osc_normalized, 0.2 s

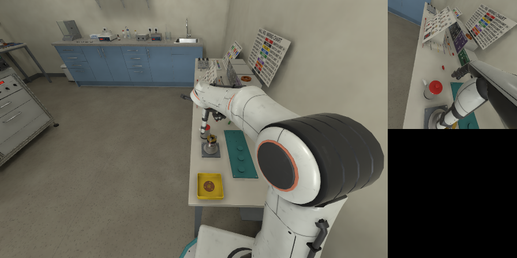R 647 223 158, 2 0 -100, 94 -35 2, 136, tips 21 -16 175, 34 144 178, 9 149 177, -14 57 93, -31 56 84. Camera 22 176 682, 72 17 -68, 23 -97 0

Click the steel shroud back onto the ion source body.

[0.102, 0.073, -0.058, 0.003, 0.007, -0.119, -0.78, 0.000, 0.066, 0.007, -0.001, -0.062, 0.005, 0.000, -0.061, 0.003, 0.000, 0.000, 0.000, 0.000, 0.000, 0.000]
